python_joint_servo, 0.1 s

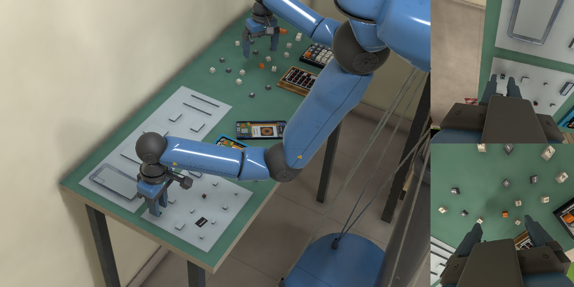R joints 2 26 78 0 -104 28, 589 -235 967, 0 0 -100, -50 -87 0, 94. L joints 35 14 90 0 -104 -29, 441 471 935, 0 0 -100, 11 -99 0, 25. Torso joints 794. Base. Camera -253 1144 2128, 42 -57 -71, -80 -60 0
right.servo_j([0.038, 0.457, 1.359, 0.002, -1.819, 0.486])
right.gripper.move(0.094)
left.servo_j([0.616, 0.250, 1.571, 0.000, -1.820, -0.511])
left.gripper.move(0.025)
torso.move(0.794)
base.move(0.000, 0.000, 0.000)

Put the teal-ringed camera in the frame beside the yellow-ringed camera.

left.servo_j([0.614, 0.250, 1.561, 0.000, -1.810, -0.517])
